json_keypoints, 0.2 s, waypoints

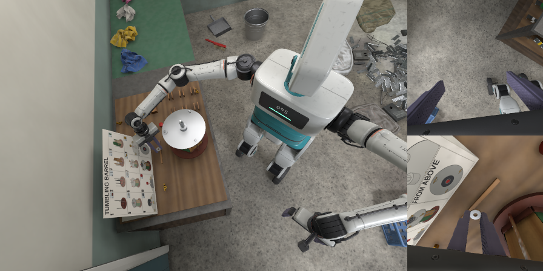R 546 -446 73, 5 27 -96, -99 14 -1, 21. L 428 311 240, 0 0 -100, 0 -100 0, 128. Base. Camera 618 91 1163, -25 -32 -91, -65 76 -10
{"right": {"points": [540.0, -478.8, 188.8, 565.8, -449.0, 73.6, 525.2, -443.4, 73.2]}, "left": {"points": [428.3, 311.0, 360.5, 428.3, 237.0, 240.5, 428.3, 385.0, 240.5]}, "base": [0.0, 0.0, 0.000]}

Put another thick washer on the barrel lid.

{"right": {"points": [539.8, -479.5, 235.7, 554.7, -448.1, 120.4, 534.7, -445.4, 120.4]}, "left": {"points": [428.2, 311.0, 360.4, 428.3, 237.0, 240.4, 428.3, 385.0, 240.4]}}
